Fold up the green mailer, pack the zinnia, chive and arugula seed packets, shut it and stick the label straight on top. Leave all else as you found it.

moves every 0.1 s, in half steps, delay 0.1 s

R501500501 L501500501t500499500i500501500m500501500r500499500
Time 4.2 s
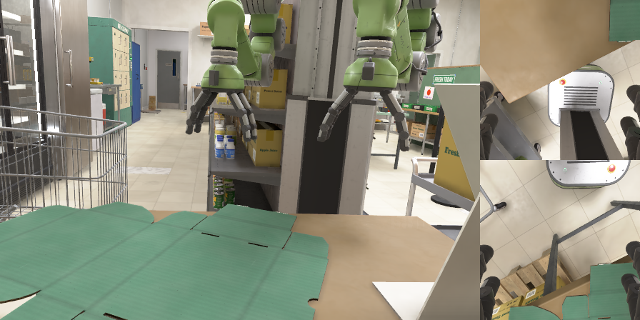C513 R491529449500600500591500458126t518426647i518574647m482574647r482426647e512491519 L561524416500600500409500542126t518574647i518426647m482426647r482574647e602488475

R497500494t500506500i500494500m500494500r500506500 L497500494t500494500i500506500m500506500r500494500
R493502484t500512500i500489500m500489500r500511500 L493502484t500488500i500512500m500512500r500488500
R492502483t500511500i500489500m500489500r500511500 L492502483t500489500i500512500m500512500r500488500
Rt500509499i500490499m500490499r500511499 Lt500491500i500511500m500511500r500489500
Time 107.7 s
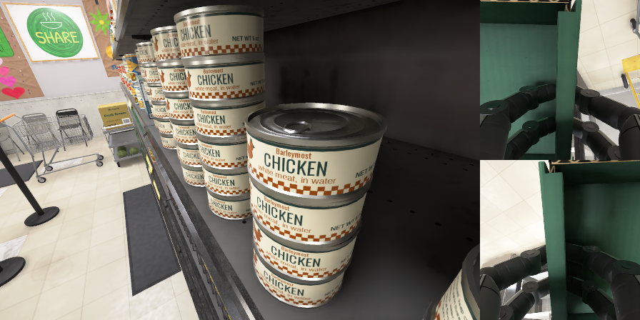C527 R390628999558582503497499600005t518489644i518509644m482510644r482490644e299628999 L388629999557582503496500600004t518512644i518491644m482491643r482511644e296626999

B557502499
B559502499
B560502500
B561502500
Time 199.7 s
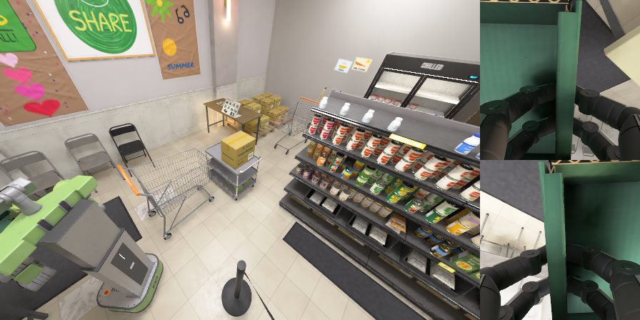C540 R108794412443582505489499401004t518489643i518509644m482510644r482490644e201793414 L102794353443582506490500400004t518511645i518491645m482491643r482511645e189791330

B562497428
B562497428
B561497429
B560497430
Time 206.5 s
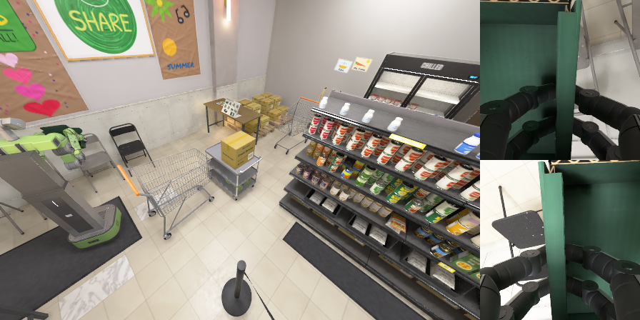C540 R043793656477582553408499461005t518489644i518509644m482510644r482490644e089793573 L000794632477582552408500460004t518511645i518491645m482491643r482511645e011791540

B556497434
B558497431
B559497429
B561497428
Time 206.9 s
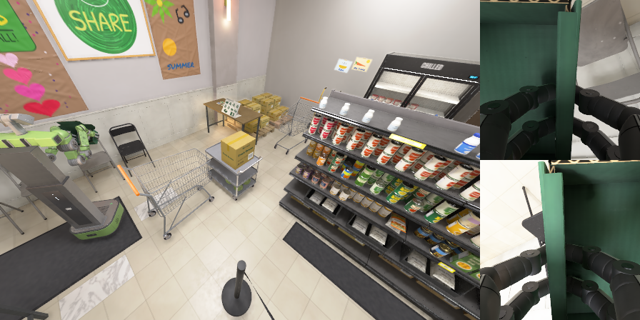C540 R065793680487582556402499480005t518489644i518509644m482510644r482490644e094793590 L006794667487582556402500478004t518511645i518491645m482491643r482511645e011791573

B562496427
L502500498 B562496426
B562496426
B562497426
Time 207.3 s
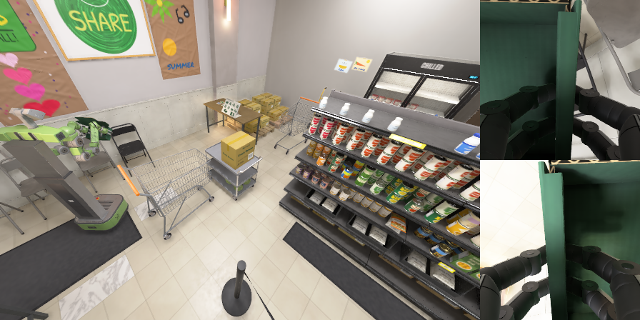C540 R098793704501582558400499504005t518489644i518509644m482510644r482490644e106793612 L038794706501582557400500502004t518511645i518491645m482491643r482511645e022791616

B562497427
Lt500493497i500510495r500487495 B561497427
B560496429
B558497431
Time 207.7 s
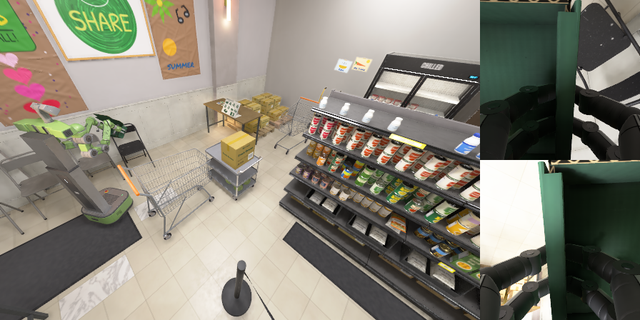C540 R133794719513582556403498525005t518489644i518509644m482510644r482490644e119793625 L075794733513582555403499523004t518512645i518491644m482491643r482511645e037792647

Rr501514493 B556497433
B554498435
B552498438
B550498441
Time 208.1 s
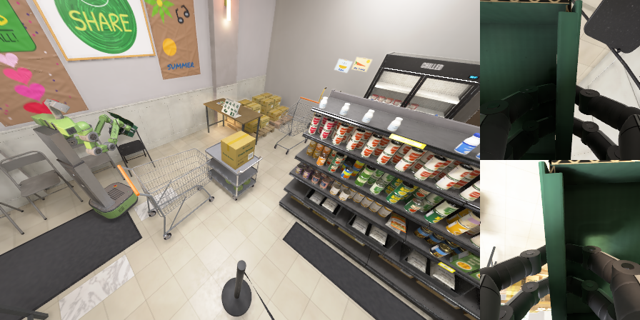C540 R159794724523582553409499541005t518489644i518509644m482510644r482490644e129793633 L105794748523582553408500540004t518512645i518491644m482491643r482511645e052792667

B548498444
B544498448
Li500510496 B540499452
B537499456
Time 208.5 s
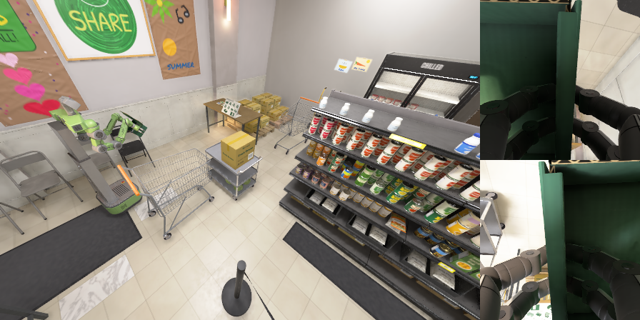C540 R188793725531582549417499555005t518489644i518509644m482510644r482490644e142793639 L138793758531582548416500554004t518512645i518491644m482491643r482511645e072791685

B534499460
B530500465
B526500469
B521500474
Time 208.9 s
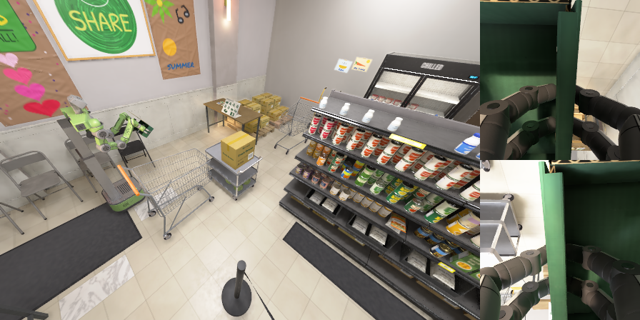C540 R210794723537582544425499566005t518489644i518509644m482510644r482490644e155793643 L164794762537582544424500565005t518512645i518491644m482491643r482511645e091791699

B517499479
B513500485
B509500490
B504500495
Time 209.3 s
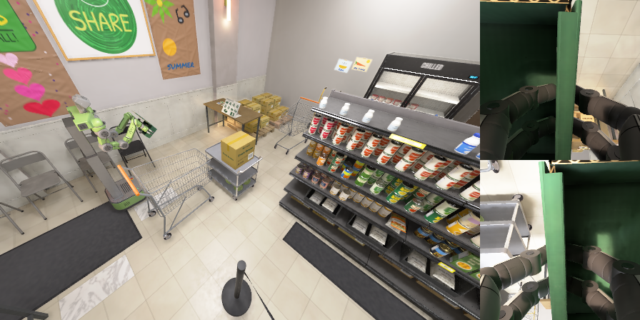C540 R219793720539582542428498570005t518489644i518509644m482510644r482490644e159793644 L176793762539582542427499569005t518512645i518491644m482491643r482511645e098791703

B502500499
B504500501
B508500501
B512500501
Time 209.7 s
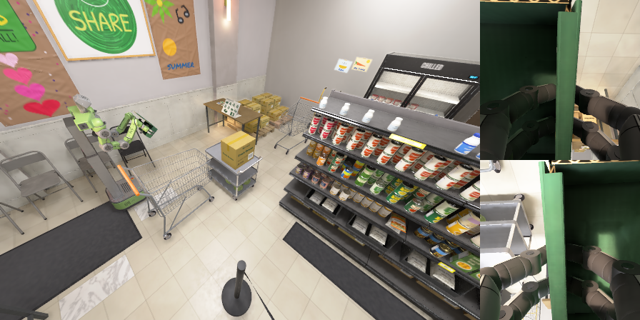C540 R220793721540582542429499570005t518489644i518509644m482510644r482490644e160793646 L177793762540582542428500569005t518512645i518491644m482491643r482511645e099791705

B516501502
B520501503
B524500504
B528500504
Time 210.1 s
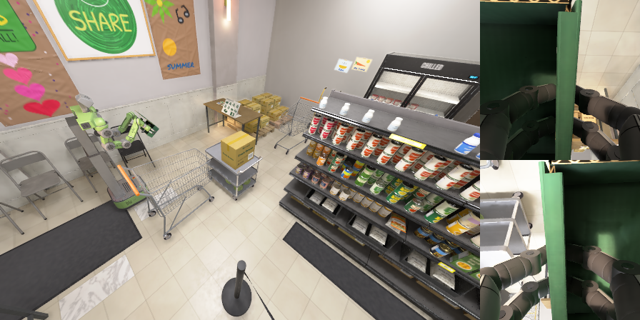C540 R225793728539582542428499570005t518489644i518509644m482510644r482490644e166793653 L181794769539582542427500569005t518512645i518491644m482491643r482511645e105791711

B530500504
B532501505
B537501506
B542501506
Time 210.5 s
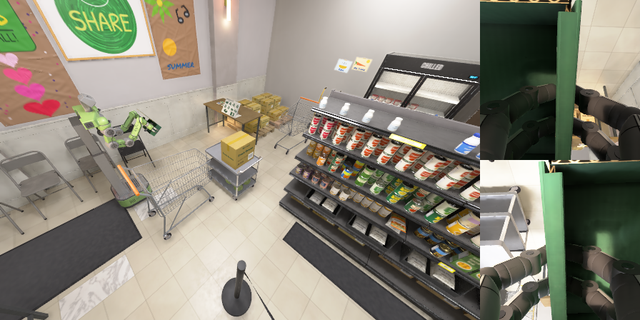C540 R231793737539581543427499569005t518489644i518509644m482510644r482490644e176793665 L187793778539581543426500568005t518512645i518491644m482491643r482511645e114791723

B545500506
B547500506
B549500507
B551501507
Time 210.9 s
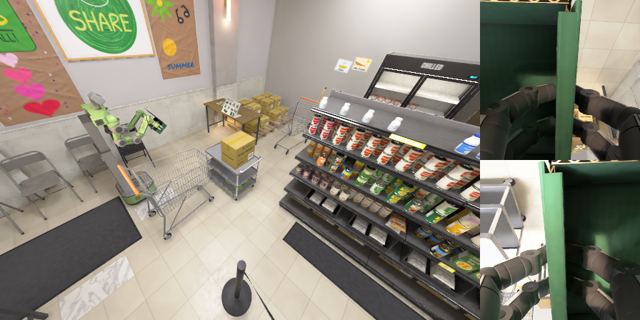C540 R242794753538582543426499567005t518489644i518509644m482510644r482490644e186793677 L198794793538582543425500566005t518512645i518491644m482491643r482511645e123791733

B552501508
B554501508
B556501508
B558501508
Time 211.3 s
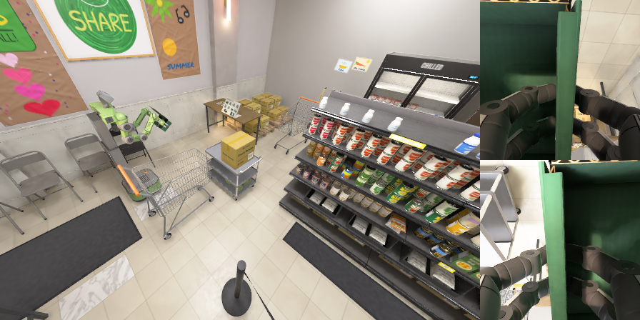C540 R255794775537582544425499566005t518489644i518509644m482510644r482490644e203793700 L210794813537582544424500565005t518512645i518491644m482491643r482511645e139791755

B559501508
B560501509
B561501509
Ri501488494m501483491r501514494 B561501509
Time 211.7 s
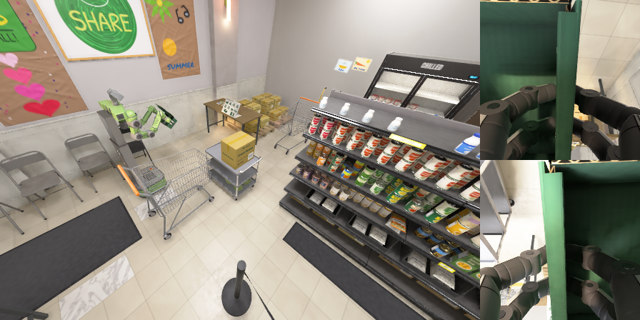C540 R267794794536582545423499564005t518489644i518509644m482510644r482490644e215793716 L221794832536582545422500563005t518512645i518491644m482491643r482511645e150791769

B561501508
B561501508
B560501509
B559501509
